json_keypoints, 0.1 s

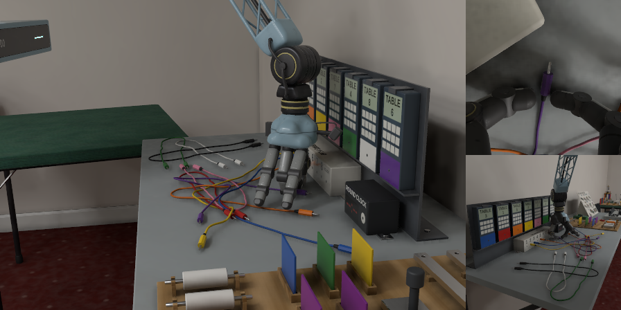R 781 -43 5, -2 -4 -100, -39 -92 5, 16, tips 0 -21 158, 30 125 156, 0 18 161, -30 122 159. Base. Camera 704 -1193 411, -5 96 -27, 100 4 -3
{"arm": {"points": [783.8, -37.7, 124.8, 788.1, -26.3, 4.1, 774.2, -59.5, 5.9], "thumb": [0.0, -20.8, 158.3], "index": [30.3, 125.3, 156.3], "middle": [0.0, 18.5, 160.6], "ring": [-30.3, 122.4, 159.1]}, "base": [0.0, 0.0, 0.000]}

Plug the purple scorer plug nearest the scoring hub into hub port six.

{"arm": {"points": [783.1, -37.4, 125.3, 787.5, -26.1, 4.6, 773.7, -59.2, 6.3], "thumb": [0.0, -19.9, 157.8], "index": [30.3, 125.6, 156.7], "middle": [0.0, 17.6, 160.6], "ring": [-30.3, 125.4, 156.5]}, "base": [0.1, 0.0, 0.000]}
